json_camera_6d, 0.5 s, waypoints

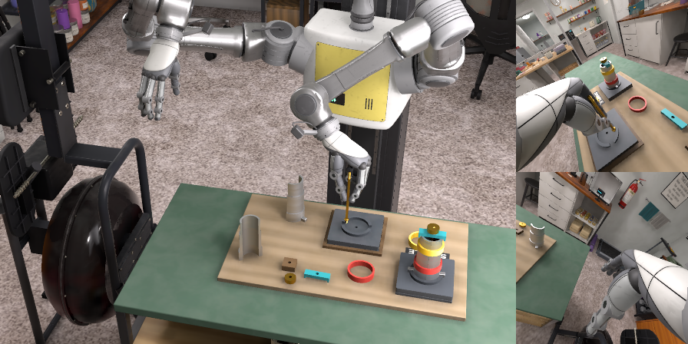R -220 -168 1814, 2 82 58, -40 53 -74, 104, tips 9 -10 133, 25 112 135, 7 113 135, -11 113 131. L 205 54 1711, -1 92 38, -92 -16 36, 0, tips 17 -43 134, 17 -60 135, 7 -49 69, -11 -47 61. Base. Camera 2029, -1 -82 -58
{"right": {"position": [-0.220, -0.168, 1.814], "rotation": [0.916, 0.221, -0.336, -0.402, 0.535, -0.744], "gripper": 0.104, "thumb": [0.009, -0.010, 0.133], "index": [0.025, 0.112, 0.135], "middle": [0.007, 0.113, 0.135], "ring": [-0.011, 0.113, 0.131]}, "left": {"position": [0.205, 0.054, 1.711], "rotation": [-0.391, 0.347, -0.852, -0.920, -0.161, 0.357], "gripper": 0.000, "thumb": [0.017, -0.043, 0.134], "index": [0.017, -0.060, 0.135], "middle": [0.007, -0.049, 0.069], "ring": [-0.011, -0.047, 0.061]}, "base": [0.000, 0.000, 0.000]}

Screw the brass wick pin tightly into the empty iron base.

{"right": {"position": [-0.219, -0.167, 1.813], "rotation": [0.916, 0.223, -0.334, -0.401, 0.534, -0.744], "gripper": 0.104, "thumb": [0.009, -0.010, 0.133], "index": [0.025, 0.112, 0.135], "middle": [0.007, 0.113, 0.135], "ring": [-0.011, 0.113, 0.131]}, "left": {"position": [0.226, 0.050, 1.722], "rotation": [-0.278, 0.370, -0.887, -0.961, -0.093, 0.262], "gripper": 0.000, "thumb": [0.017, -0.049, 0.132], "index": [0.018, -0.055, 0.134], "middle": [0.007, -0.048, 0.070], "ring": [-0.011, -0.046, 0.062]}, "base": [0.000, 0.001, 0.000]}
